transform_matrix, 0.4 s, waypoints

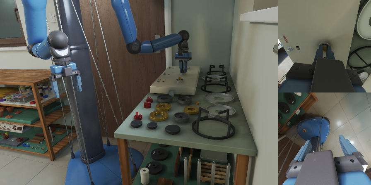R 215 -220 129, 0 0 -100, 0 -100 0, 94. L 295 540 78, 0 0 -100, 98 21 0, 15. Base. Camera 1044 -543 384, -70 63 -32, 68 73 -7
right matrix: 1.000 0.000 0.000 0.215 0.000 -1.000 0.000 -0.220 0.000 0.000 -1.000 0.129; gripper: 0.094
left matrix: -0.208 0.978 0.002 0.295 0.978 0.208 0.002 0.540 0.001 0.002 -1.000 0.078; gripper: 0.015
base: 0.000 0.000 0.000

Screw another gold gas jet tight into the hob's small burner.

left matrix: 0.586 0.810 0.003 0.295 0.810 -0.586 -0.001 0.541 0.001 0.003 -1.000 0.078; gripper: 0.000
